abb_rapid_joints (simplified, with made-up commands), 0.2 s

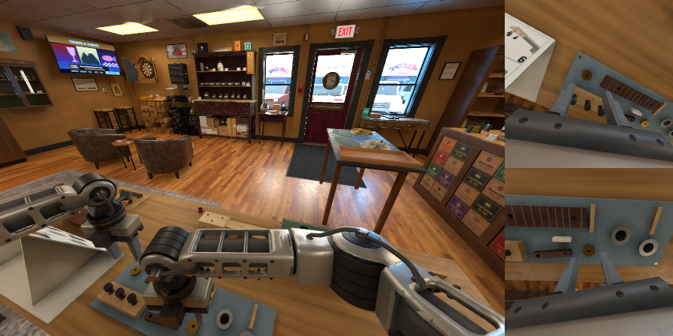R joints 73 -19 -93 79 -106 90 91, 285 182 67, 0 0 -100, 13 -99 0, 38. L joints 33 79 -36 108 -100 90 32, 371 407 102, 0 -1 -100, 13 -99 1, 50. Torso joints 470. Base. Camera 130 17 514, 88 16 -44, 18 -98 0
T_ROB_R: MoveAbsJ [73.2,-19.2,-93.0,79.5,-105.9,89.7,91.4], v10, fine, tool0;
T_ROB_R: g_MoveTo 38.4;
T_ROB_L: MoveAbsJ [32.9,78.5,-36.3,108.3,-99.7,90.3,32.0], v10, fine, tool0;
T_ROB_L: g_MoveTo 50.5;
Set_torso [469.7];
Set_base [0.0,0.0,0.0];

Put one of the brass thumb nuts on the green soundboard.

T_ROB_R: MoveAbsJ [71.9,-19.1,-94.8,78.8,-107.3,88.0,91.1], v80, fine, tool0;
Set_base [-0.1,0.0,0.0];
